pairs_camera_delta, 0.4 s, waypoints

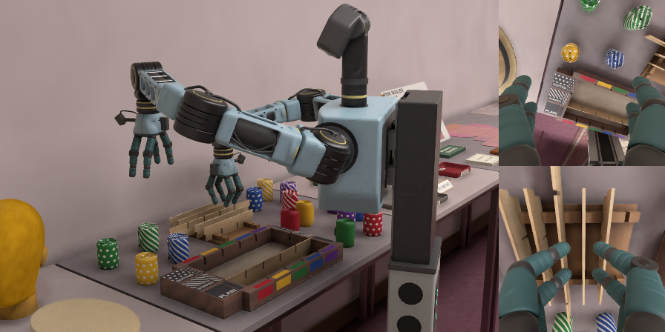R -74 103 2056, 2 97 24, 76 14 -63, 25, tips 19 -21 131, 19 21 131, -19 21 131, -19 -21 131. L -239 -1 1665, 2 97 25, 33 -25 91, 112, tips 19 66 131, 19 -66 131, -19 -66 131, -19 66 131. Base. Camera 1536, -2 -97 -25

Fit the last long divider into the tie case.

R: position x=-13 y=-9 z=+33 rotation rx=+0.6 ry=+0.0 rz=+0.3 grip=+1 thumb thumb_x=+0 thumb_y=-1 thumb_z=+0 index index_x=+0 index_y=+0 index_z=+0 middle middle_x=+0 middle_y=+1 middle_z=+0 ring ring_x=+0 ring_y=+0 ring_z=+0 | L: position x=+0 y=+0 z=+0 | base forward=+0 left=+0 turn_left=+0.0
